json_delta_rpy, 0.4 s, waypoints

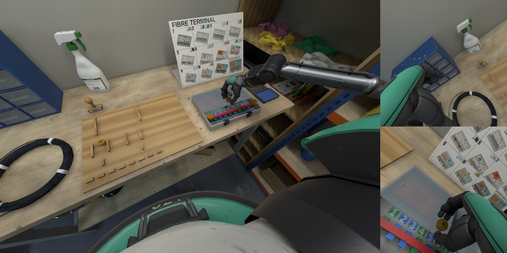R 455 -329 965, -1 1 -100, 99 17 -1, 28, tips 15 26 124, 24 68 125, 6 70 125, -10 41 58, -22 41 52. L 361 378 1301, 0 -1 -100, -99 -16 0, 96, tips 15 12 123, 21 -106 124, 4 -106 125, -13 -107 122, -28 -104 102. Base. Head -18 52. Camera 95 -23 1363, 54 -19 -82, -30 -95 2

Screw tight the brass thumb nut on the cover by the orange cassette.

{"right": {"position": {"x": 1.4, "y": -3.0, "z": 1.3}, "rotation": {"roll": 0.1, "pitch": -0.7, "yaw": 38.0}, "grip": 0.31, "thumb": {"thumb_x": 0.1, "thumb_y": -1.5, "thumb_z": 0.0}, "index": {"index_x": 0.0, "index_y": 1.8, "index_z": 0.0}, "middle": {"middle_x": 0.1, "middle_y": -0.2, "middle_z": -0.1}, "ring": {"ring_x": 0.3, "ring_y": -0.9, "ring_z": 6.3}, "little": {"little_x": 0.9, "little_y": -3.2, "little_z": 5.7}}, "left": {"position": {"x": 0.2, "y": -0.1, "z": 0.1}}, "base": {"forward": 0.0, "left": -0.1, "turn_left": 0.0}}
